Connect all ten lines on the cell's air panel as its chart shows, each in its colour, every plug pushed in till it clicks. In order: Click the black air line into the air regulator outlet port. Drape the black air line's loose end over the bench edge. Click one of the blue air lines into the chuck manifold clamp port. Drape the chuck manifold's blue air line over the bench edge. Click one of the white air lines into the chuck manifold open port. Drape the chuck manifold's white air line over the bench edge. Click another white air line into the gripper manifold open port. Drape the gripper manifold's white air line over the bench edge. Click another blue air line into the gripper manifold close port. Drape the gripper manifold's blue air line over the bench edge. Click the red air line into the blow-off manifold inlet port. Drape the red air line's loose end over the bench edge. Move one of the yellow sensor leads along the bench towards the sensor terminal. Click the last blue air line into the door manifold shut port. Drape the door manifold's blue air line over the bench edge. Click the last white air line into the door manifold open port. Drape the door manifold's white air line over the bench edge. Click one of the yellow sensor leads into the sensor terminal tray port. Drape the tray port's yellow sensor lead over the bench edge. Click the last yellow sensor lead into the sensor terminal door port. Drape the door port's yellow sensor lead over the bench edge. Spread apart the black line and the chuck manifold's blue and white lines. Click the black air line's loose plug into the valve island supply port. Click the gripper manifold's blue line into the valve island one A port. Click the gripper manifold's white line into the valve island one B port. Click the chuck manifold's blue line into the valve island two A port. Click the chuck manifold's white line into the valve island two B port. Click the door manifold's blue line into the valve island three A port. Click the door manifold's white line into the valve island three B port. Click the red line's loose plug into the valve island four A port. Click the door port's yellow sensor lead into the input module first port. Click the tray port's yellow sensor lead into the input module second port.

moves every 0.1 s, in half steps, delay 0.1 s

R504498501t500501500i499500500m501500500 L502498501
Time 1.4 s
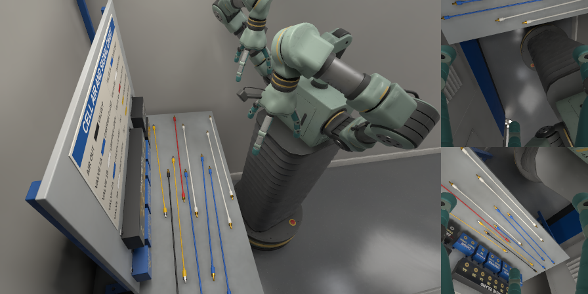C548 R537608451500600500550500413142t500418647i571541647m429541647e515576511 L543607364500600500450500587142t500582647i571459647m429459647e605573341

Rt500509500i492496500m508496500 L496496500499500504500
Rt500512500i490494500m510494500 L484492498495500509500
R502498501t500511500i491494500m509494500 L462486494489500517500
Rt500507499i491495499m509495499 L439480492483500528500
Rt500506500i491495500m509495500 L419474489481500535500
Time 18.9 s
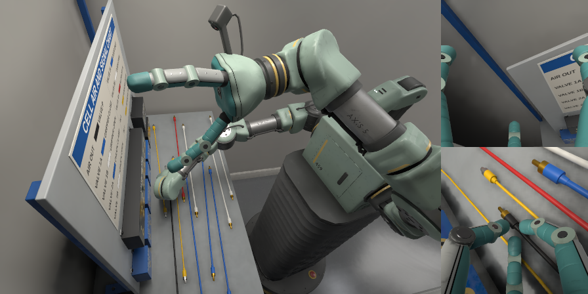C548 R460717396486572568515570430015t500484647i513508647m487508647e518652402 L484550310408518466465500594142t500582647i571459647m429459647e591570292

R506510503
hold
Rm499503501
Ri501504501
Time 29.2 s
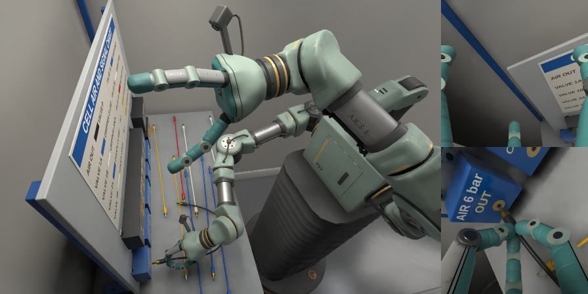C548 R476701306425562479560578517002t500493644i510504646m491503646e523654388 L485550309408517466465500594142t500582647i571459647m429459647e591569292

R490496500
R490496498
hold
hold
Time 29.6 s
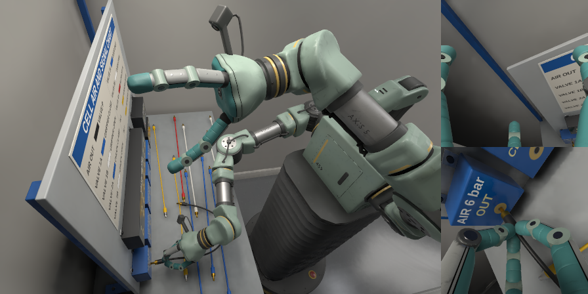C548 R474701306425562480560578517002t500493644i510504646m491504646e524654387 L485550309408517466465500594142t500582647i571459647m429459647e591569292

hold
hold
R497498504
R493498503
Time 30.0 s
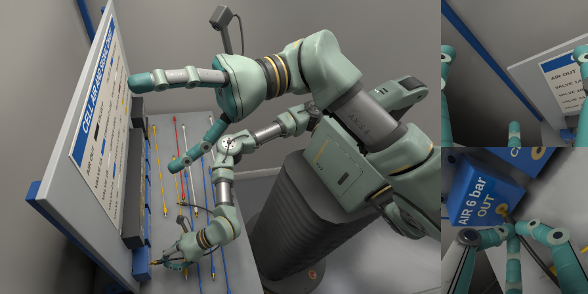C548 R474701306425562479560578517002t500493644i510504646m491504646e524654387 L485550309408517466465500594142t500582647i571459647m429459647e591569292

R489498502
R487498502
R487498502
R486498501t500502500i492496496m508496496
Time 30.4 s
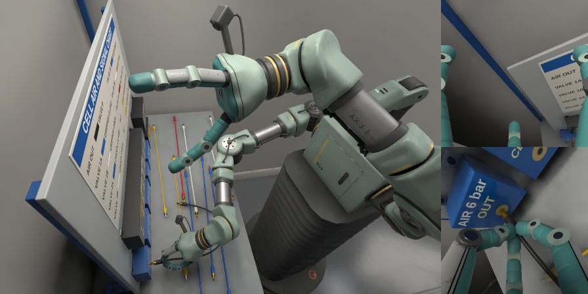C548 R473701306425563479560578517002t500494644i510505646m491505646e524654387 L485550309408517466465500594142t500582647i571459647m429459647e591569292

Rt500503499i491495495m510495495
Ri489494494m511494494
Rt500504498m512493493
Ri488493493m513493493
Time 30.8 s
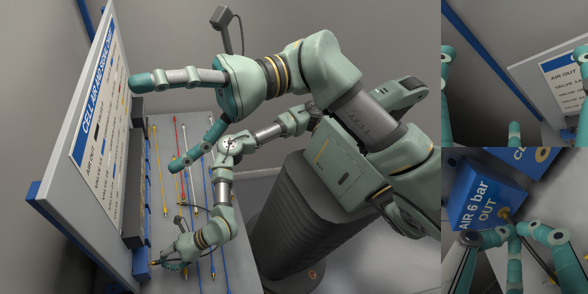C548 R472702305425563479560578517002t500495644i509505646m491505646e524654387 L485550309408517466465500594142t500582647i571459647m429459647e590569292

Rt500505497i486492492m514492492
hold
R497498504t500501499i491495494m509495494
R499498504t500494501i499500498m501500498
R501498504t500489503i505503501m495503501
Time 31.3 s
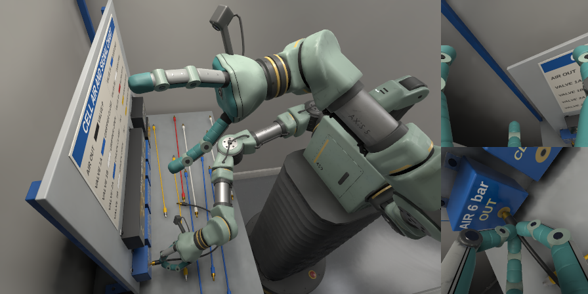C548 R472701305425563479560578517003t500494643i510505645m491505646e524654387 L485550309408517466465500594142t500582647i571459647m429459647e590569292

R504498503t500488503i505504501m494504501
R506498503499502508500i505503501m494504501
R508500501495502515500t500498501m497502501
R508502501493504527500i501500500m499500500
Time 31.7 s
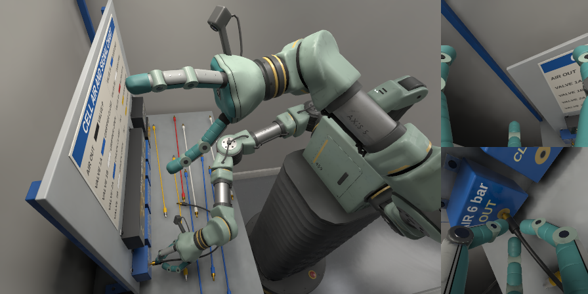C548 R472702306422560480557580516019t500482647i515509646m485509647e524655387 L484550309408518466465500594142t500582647i571459647m429459647e591569292

R506506503491504537500
R506508503490504543500m501499500
R504508503490506545500m501500500
R506508501490506545500
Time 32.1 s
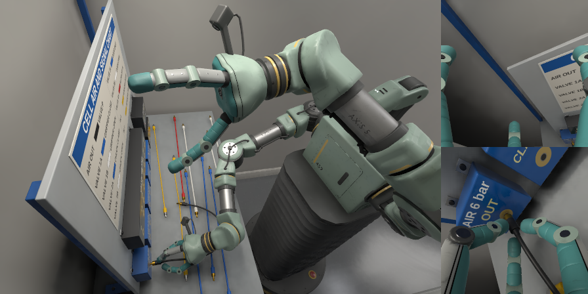C548 R472703306410539479538592510018t500483647i515509646m485508647e526662386 L485550309408517466465500594142t500582647i571459647m429459647e591569292

R506506501490506545500
R506504501491504539500
R504502501492502529500
R504500501495500517500
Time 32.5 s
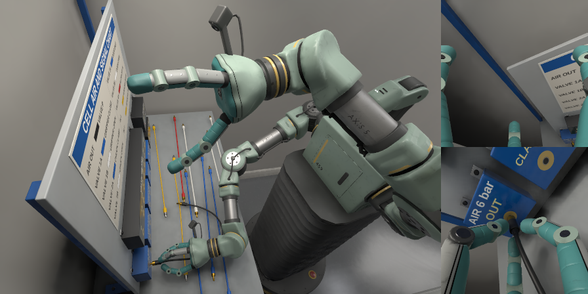C548 R472703306403516480516599504018t500483647i515508646m485509647e530670384 L485550309408518466465500594142t500582647i571459647m429459647e591569292

hold
hold
Rt500505500i497498501m504497500
Rt500506500i496498501m505497500
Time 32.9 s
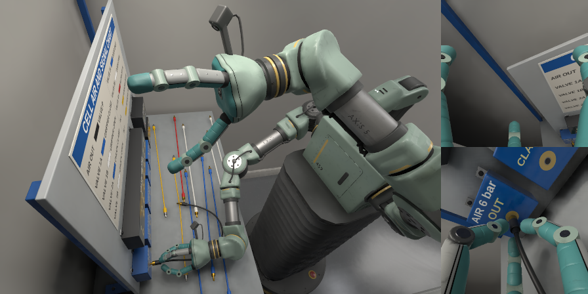C548 R472703306403512480512599502017t500484647i515508647m486508647e531671383 L485550309408517466465500594142t500582647i571459647m429459647e591569292

Rt500506500i495498500m505497500
Rt500506499i494497499m505497499
Rt500506499i494497499
Rt500501500i497498500m501500500
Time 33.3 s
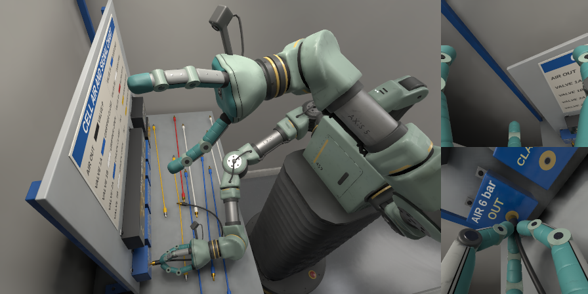C548 R472703306403513480512599502005t500492647i510506647m490506647e531671383 L485550309408517466465500594142t500582647i571459647m429459647e591569292

Rt500514492i482489488m520489487
Rt500525483i469482473m533481473
Rt500527481i467481470m535480469
R498494502
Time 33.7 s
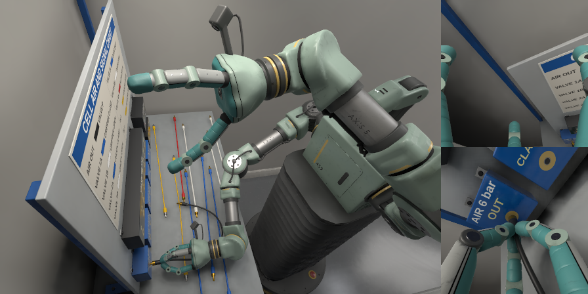C548 R472703306403513480512599502001t500493646i508504646m491505647e531671383 L485550309408517466465500594142t500582647i571459647m429459647e591569292

R493492503m534481470
R489492502
R485494503t500529478i465481466m537479464
R481494503t500532475i462479460m540477459
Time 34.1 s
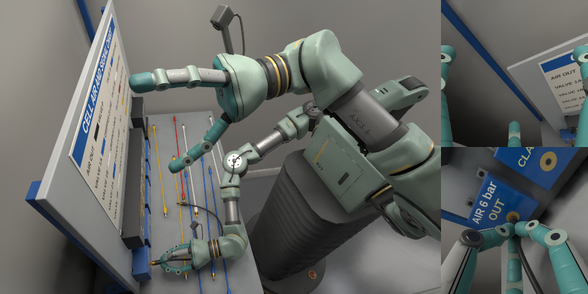C548 R472703306403513480513599502001t500493646i508504646m491505647e531670383 L485550309408517466465500594142t500582647i571459647m429459647e591569292

R477494502t500534471i460478454m542476453
R475494501
R473494503
R469492504i460478455
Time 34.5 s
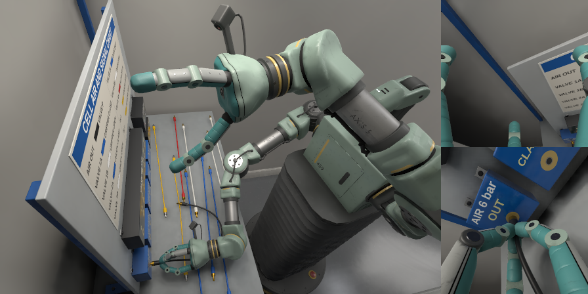C548 R471703305403513479513599503001t500494645i507504646m491505646e531670383 L485550309408517466465500594142t500582647i571459647m429459647e590570292

R473494503
R473494505
hold
hold
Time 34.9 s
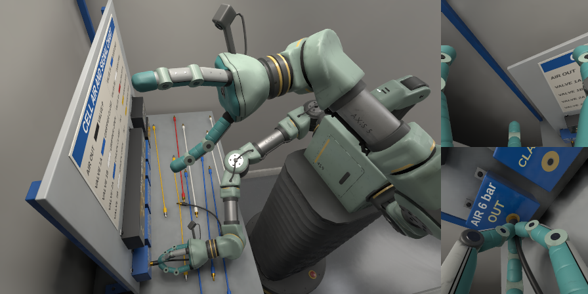C548 R470703305403514479513599503001t500494645i507504646m491505646e531670383 L486550310408517466465500594142t500582647i571459647m429459647e590570292

hold
hold
R483496505
R491496504t500533472i461478456m541476454
R495498505t500524482i469482470m534480469
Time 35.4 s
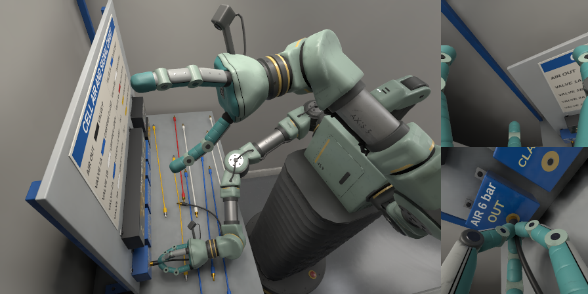C548 R470703305403514479513599503001t500494645i507504646m491505646e531670383 L485550309408517466465500594142t500582647i571459647m429459647e590570292

R497498504t500504495i489494491m513493490
R497498504500502502500t500489500i507505500m495503499
R499496504t500488501i510507501m492505500
Rt500487502i510508502m492506501
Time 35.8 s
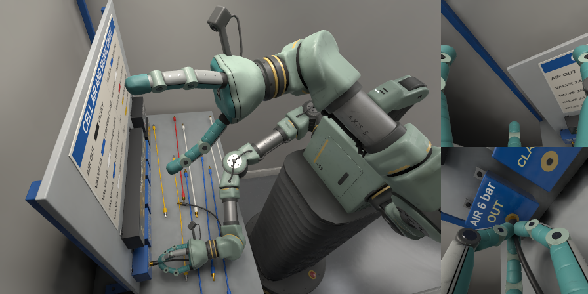C548 R470703305403513480513599503008t500488644i510504645m489506645e531670383 L484550309408518466465500594142t500582647i571459647m429459647e590569292

Rt500494502i505504502m494504502
Rt500499501m498501501
Rt500502500i499500500
R504498503m501499500
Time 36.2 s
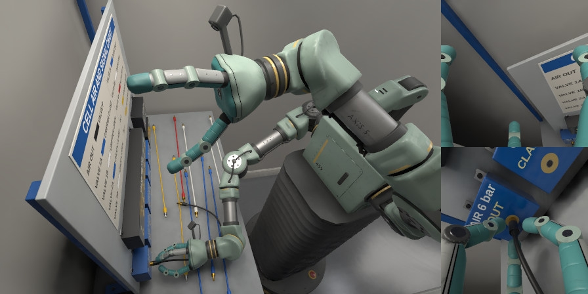C548 R470703306403512480512599502025t500480647i517510647m482510647e531670383 L485550309408517466465500594142t500582647i571459647m429459647e591569292

hold
hold
R506498501499504496500
R510498502500510488500
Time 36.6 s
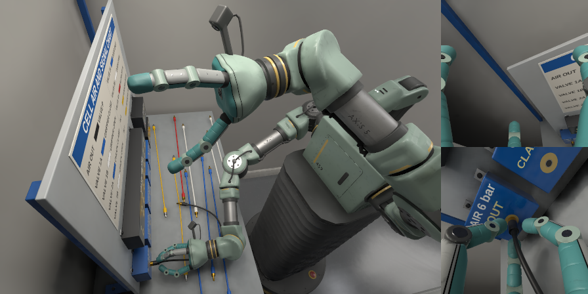C548 R470704306403513481513599502023t500481646i517510647m483509647e531670383 L485550309408517466465500594142t500582647i571459647m429459647e591569292

R516498503500518480500
R520500504499524473500
R522502504500526469500
R519504506500528467500
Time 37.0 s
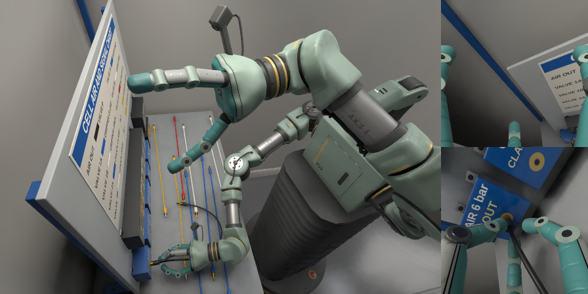C548 R473704306404527492527596499022t500481646i517510647m483509647e533671379 L485550309408517466465500594142t500582647i571459647m429459647e591569292

R515506507500528465500e523486455
R513506507500528465500
R513504507498528467500
R513506507498528467500
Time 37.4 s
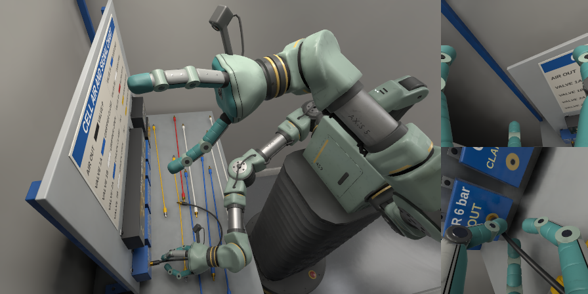C548 R475707307411546508545589493022t500481646i517510647m483509647e537669372 L485550309408517466465500594142t500582647i571459647m429459647e591569292

R511504508499524471500
R509502506500518478500
R507500505500510488500
hold
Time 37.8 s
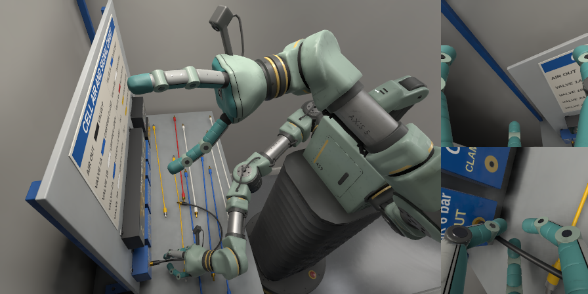C548 R477708308421558518557581487022t500481646i517510647m483509647e541666366 L485550309408517466465500594142t500582647i571459647m429459647e591569292

hold
Rt500504500i497498500m504498500
Ri496497500
Rt500504500i496497500m505498500
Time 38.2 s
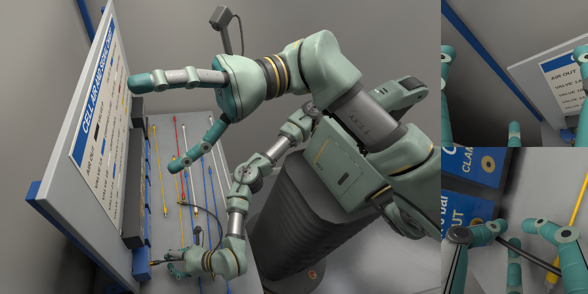C548 R477708308421558518557581487017t500484646i515509647m486508647e541666366 L485550309408517466465500594142t500582647i571459647m429459647e591569292

Rt500505500i496497500m505497500
Ri495497500m505497500
Rt500505500i495498500m505497500
Rt500505500i495497500m505497500
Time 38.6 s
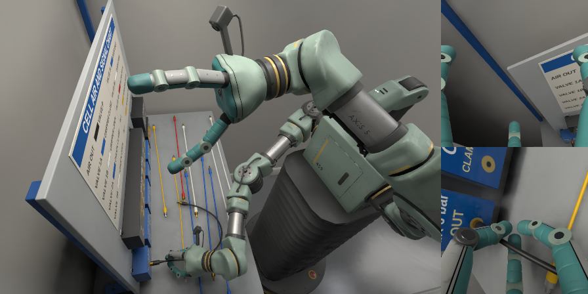C548 R477708308421558518557581487005t500489647i509505647m491505647e541666366 L485550309408517466465500594142t500582647i571459647m429459647e591569292

Rt500505500i495497500m505497500
R505496505t500505500i495497500m505497500
R509488506498500498500t500506500i494497499m506496499
R519478510499498496500t500507499i493496498m507496498
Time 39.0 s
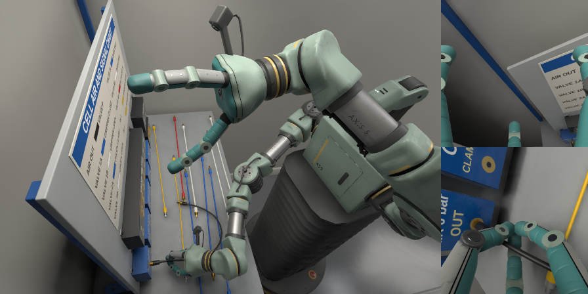C548 R477708308421559518557581487000t500492648i507504649m494504649e541666366 L485550309408517466465500594142t500582647i571459647m429459647e591569292

R532458514499496494500t500504498i495497497m506497497
R545440519498492491500t500514492i482489488m519489488
R561418524496490487500t500527482i467481472m534480471
R568406527497490485500t500537470i457475452m544474450e478504532
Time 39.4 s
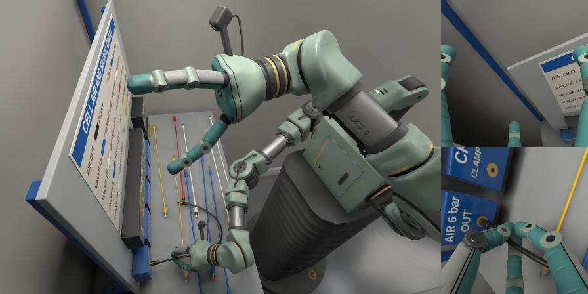C548 R484700311423563514562578488000t500494648i505503648m495503649e536668372 L484550309408518466465500594142t500582647i571459647m429459647e591569292

R567410525496490487500t500539467i456474446m545474444e490510521
R557422523498492489500t500538467e499508508
R550432517498492491500e491490506
R548432515498492491500e464434516
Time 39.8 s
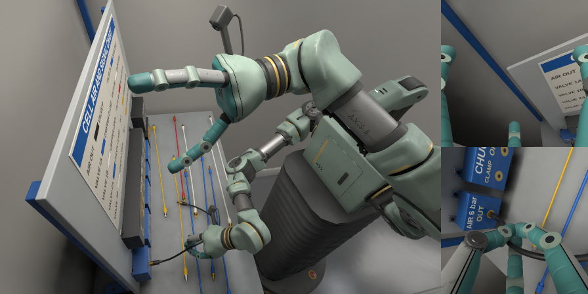C548 R494686314428569508568573490000t500496647i505504648m496504649e535669375 L485550309408517466465500594142t500582647i571459647m429459647e591569292

R552428518498492491500e441378532
R554422524498492489500e441348534
R566418529499492486500e455336534
R578414531497492483500e474332530
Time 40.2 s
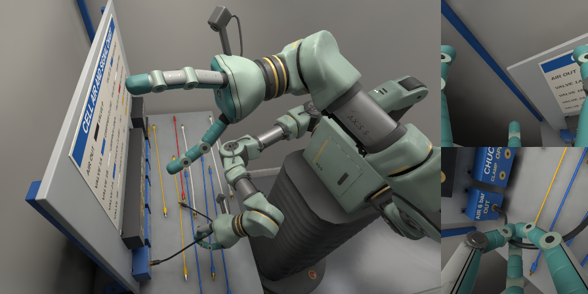C548 R502675317431572503572569493000t500496647i505504648m495504649e525646381 L484551309408518466465500594142t500582647i571459647m429459647e591569292

R592424530495496483500e492336523
R603444527493504484500e508358514
R611476525490512486500
R620506523490520486500
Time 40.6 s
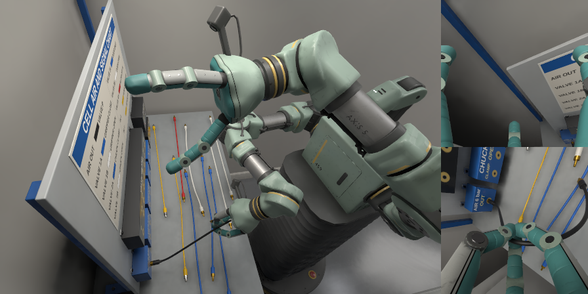C548 R517666322437578501577563490000t500496647i505504648m495504649e525620384 L484550309408518466465500594142t500582647i571459647m429459647e591569292

R622532521490524486500
R620548521490526486500
R609564516491524482500e520508461
R595576514492518476500e503542472
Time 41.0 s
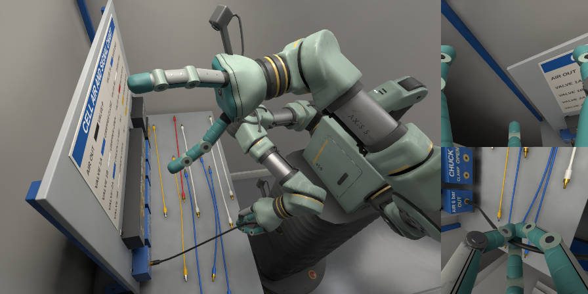C548 R537674326444582506579556475000t500496647i505504648m495504649e531612378 L485550309408517466465500594142t500582647i571459647m429459647e591569292

R575588510493512470500e486582485
R560598507495506464500
R552602506495502460500
R548604505495498460500
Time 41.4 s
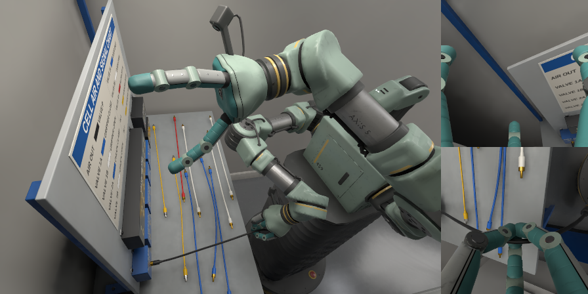C548 R548691327461592506587539469000t500496647i505504648m495504649e528627377 L484550309408518466465500594142t500582647i571459647m429459647e590569292

R546598507495496462500e483632525
R542588506496496467500e488628530
R534568504497498473500e495608528
R524546502497498481500
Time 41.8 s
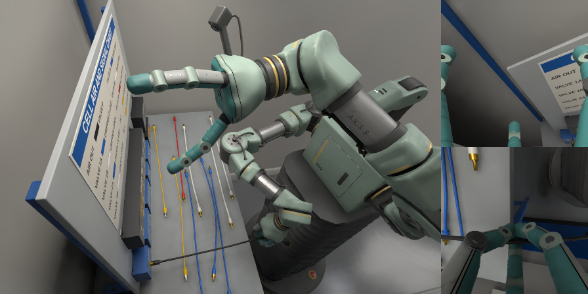C548 R556707327481598503593519469000t500496647i505504648m495504649e526648381 L485550309408517466465500594142t500582647i571459647m429459647e591569292

R512526502498500489500
hold
R504502501
hold
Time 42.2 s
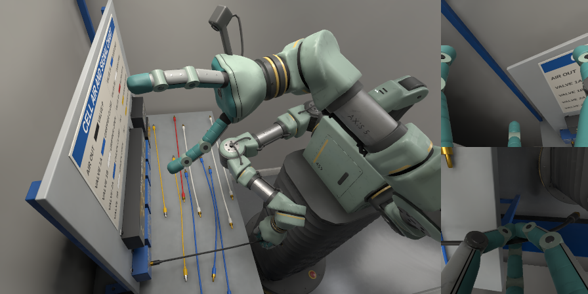C548 R557711327485599503594515469000t500496647i505504648m495504649e526653383 L484550309408518466465500594142t500582647i571459647m429459647e591569292

hold
hold
hold
R502502502498500500500t500535470i458475450m543474448
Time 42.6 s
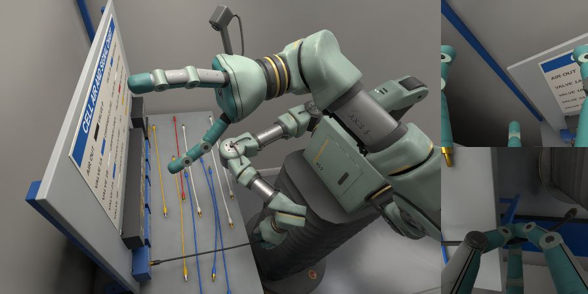C548 R557711327485599503594515469000t500496647i505504648m495504649e526653383 L485550309408517466465500594142t500582647i571459647m429459647e591569292

R502506500496500499500t500519484i473483472m528483471
R504514499492500499500t500489497i503501493m499500492
R504518499490500498500t500474500i523513499m477513498
R503524496486500497500t500474501i524514501m473516500
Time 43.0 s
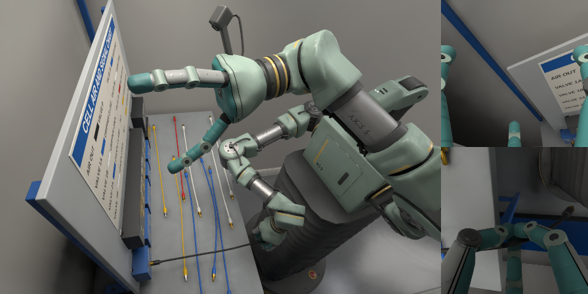C548 R558713327486599499594513469009t500485645i510505643m491505644e526657384 L485550309408517466465500594142t500582647i571459647m429459647e591569292

R501526496486500497500m473517501
R501528496486500497500m482511499
R503528496486500499500m489507499
R503530496484500497500i501501500m495504500
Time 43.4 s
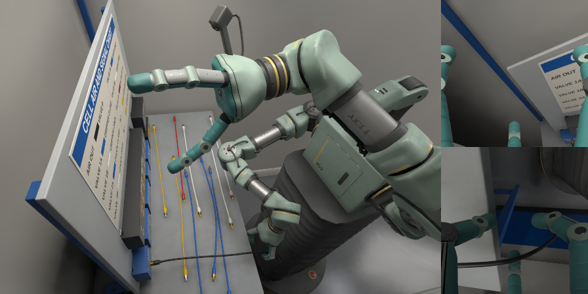C548 R558718325488599491594509468057t500467646i529516646m462521645e526665388 L484550309408518466465500594142t500582647i571459647m429459647e591569292

R503528496484500497500m499501500
R503528496486500497500m503499501e514564533
R501526496486500497500t500498501m508495501
R501514496486500497500m508495501
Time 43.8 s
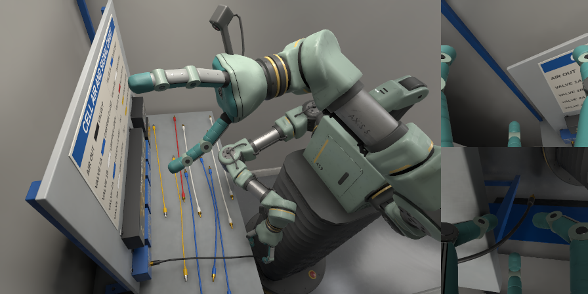C548 R558723324490598483594504467055t500469646i529517646m464521646e528675393 L485550309408517466465500594142t500582647i571459647m429459647e591569292

R498494498488500498500t500496502m507496501
R498458498
R498422498t500494501
R498392498t500495501
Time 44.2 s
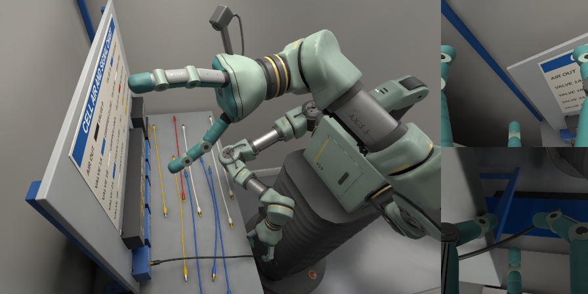C548 R558719324491597478594502467052t500467647i529517646m470517647e527674395 L484550309408518466465500594142t500582647i571459647m429459647e590569292

R502378500t500497500e467394482
R504376503t500501500
R504382503t500502499
R504404503500500500500
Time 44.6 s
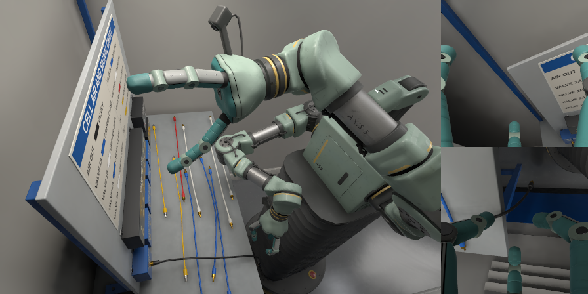C548 R558698324490597478594502467053t500465647i529517646m471517647e522654391 L485550309408517466465500594142t500582647i571459647m429459647e591569292

R502430500
R502462500
hold
hold
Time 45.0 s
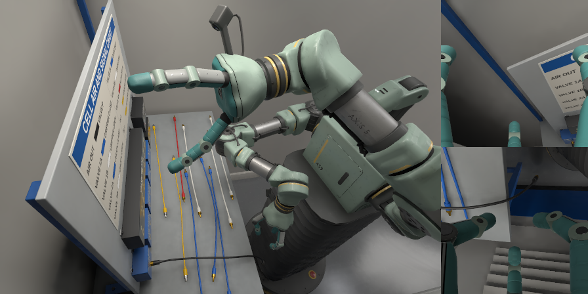C548 R558689324491597478594502467052t500466646i530517646m471517647e521645390 L485550309408517466465500594142t500582647i571459647m429459647e591569292

hold
hold
hold
hold
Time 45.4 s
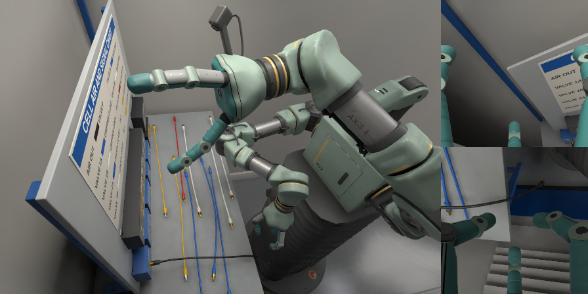C548 R558689324491597478594502467052t500466646i530517646m471517647e521645390 L485550309408517466465500594142t500582647i571459647m429459647e591569292

hold
hold
hold
hold
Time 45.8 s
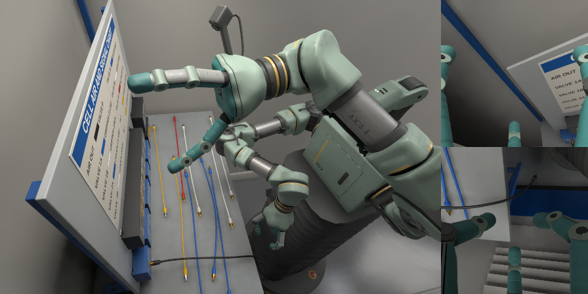C548 R558689323491597478594502467052t500466646i529517646m471517647e521645390 L485550309408517466465500594142t500582647i571459647m429459647e591569292

hold
hold
hold
R497500507502502500500t500507500i494497500m507496500
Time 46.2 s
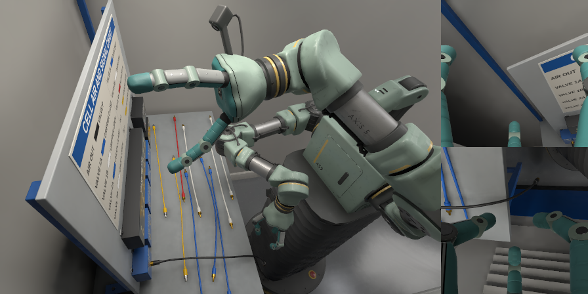C548 R558689324491597478594502467052t500466646i530517646m471517647e521645390 L485550309408517466465500594142t500582647i571459647m429459647e591569292

R488500518504506503500t500511500i490494500m511494500e495506513
R473504536507514503500t500511500i490494500m511493500e491494525
R460506551511522504500t500512500i490494500m511494499e484486542
R444508569515530505500t500505500i496498500m505497499e482470552
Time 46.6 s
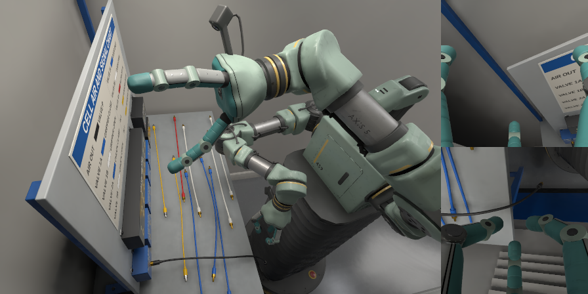C548 R554690328488598482592504461026t500479646i519511647m482510647e520644394 L485550309408517466465500594142t500582647i571459647m429459647e591569292

R436510582519534508500t500505500i496498500m504497500e481462559
R430510591523536508500t500503499i495497498m504497498e480462561
R430510593525538509500t500515493i481489489m518489489
R430506591525538509500t500503499i496498498m504498498
